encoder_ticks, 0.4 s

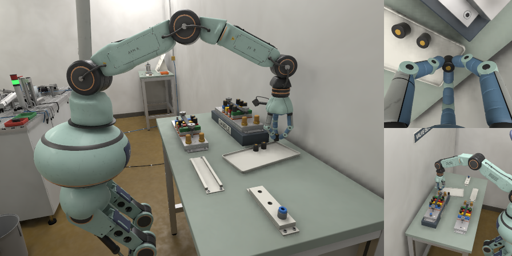R joints 17 54 57 3 61 -26, 614 -199 52, 0 0 -100, 99 13 0, 14, tips 0 -15 146, 14 8 146, -12 8 146. Torso joints 267. Base. Camera 125 -886 390, 22 91 -35, 97 -25 -4
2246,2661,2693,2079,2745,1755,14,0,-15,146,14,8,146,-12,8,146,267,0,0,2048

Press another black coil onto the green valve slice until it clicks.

2229,2458,2968,2080,2673,1853,1,0,0,139,-4,-1,136,5,-5,135,267,0,0,2048
